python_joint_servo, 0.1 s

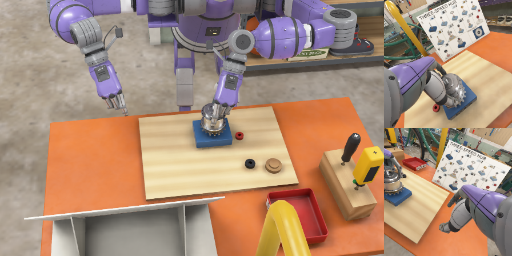R joints 142 87 -91 113 99 -67 22, 475 -322 157, -4 26 -97, 99 17 0, 34, tips 15 13 125, 15 81 126, 6 44 74, -10 40 66. L joints 136 26 -93 116 65 -71 91, 494 -60 116, -3 -23 -97, -98 17 -1, 44, tips 16 -6 124, 15 -85 125, 6 -45 62, -10 -43 56. Torso joints 329. Camera 1424 -242 1119, -66 8 -75, 10 99 2
right.servo_j([2.475, 1.524, -1.583, 1.976, 1.734, -1.165, 0.388])
right.gripper.move(0.034)
right.move_thumb(0.015, 0.013, 0.125)
right.move_index(0.015, 0.081, 0.126)
right.move_middle(0.006, 0.044, 0.074)
right.move_ring(-0.010, 0.040, 0.066)
left.servo_j([2.376, 0.461, -1.621, 2.030, 1.139, -1.237, 1.589])
left.gripper.move(0.044)
left.move_thumb(0.016, -0.006, 0.124)
left.move_index(0.015, -0.085, 0.125)
left.move_middle(0.006, -0.045, 0.062)
left.move_ring(-0.010, -0.043, 0.056)
torso.move(0.329)

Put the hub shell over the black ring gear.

right.move_thumb(0.015, 0.014, 0.125)
right.move_middle(0.006, 0.044, 0.075)
left.servo_j([2.368, 0.461, -1.626, 2.034, 1.126, -1.235, 1.595])
left.gripper.move(0.029)
left.move_thumb(0.017, -0.016, 0.124)
left.move_index(0.016, -0.076, 0.125)
left.move_ring(-0.010, -0.043, 0.055)
